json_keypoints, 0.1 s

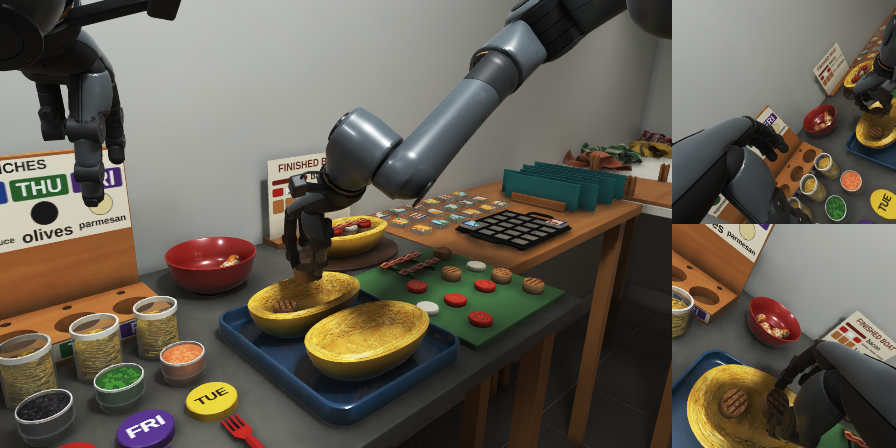R 526 39 104, 2 -1 -100, 98 -22 2, 18, tips 16 23 123, 25 69 125, 6 45 63, -14 43 56. L 480 336 299, 16 -8 -98, -86 47 -17, 75, tips 17 -1 124, 28 -93 125, 6 -92 125, -13 -40 66. Base. Camera 15 506 392, 66 -68 -31, -72 -70 1
{"right": {"points": [524.0, 40.4, 223.8, 507.8, 43.5, 103.5, 544.5, 35.2, 104.2], "thumb": [16.5, 22.7, 123.5], "index": [25.5, 68.6, 124.9], "middle": [5.6, 45.0, 63.5], "ring": [-13.5, 42.5, 56.3]}, "left": {"points": [461.7, 345.4, 417.1, 439.3, 358.7, 290.7, 521.5, 313.5, 307.2], "thumb": [16.7, -0.8, 123.6], "index": [27.8, -92.5, 124.7], "middle": [5.6, -92.5, 124.7], "ring": [-13.1, -40.1, 66.5]}, "base": [0.0, 0.0, 0.000]}

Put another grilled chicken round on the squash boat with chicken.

{"right": {"points": [523.7, 40.4, 214.6, 515.3, 42.0, 94.4, 537.4, 37.1, 94.9], "thumb": [17.7, 30.2, 122.4], "index": [24.6, 61.4, 123.8], "middle": [5.6, 45.0, 63.4], "ring": [-13.4, 42.6, 56.2]}, "left": {"points": [461.7, 345.6, 417.0, 439.4, 358.9, 290.6, 521.4, 313.8, 307.1], "thumb": [16.8, -0.6, 123.7], "index": [28.1, -92.6, 124.6], "middle": [5.6, -92.4, 124.7], "ring": [-13.1, -40.1, 66.6]}, "base": [0.1, 0.0, 0.000]}
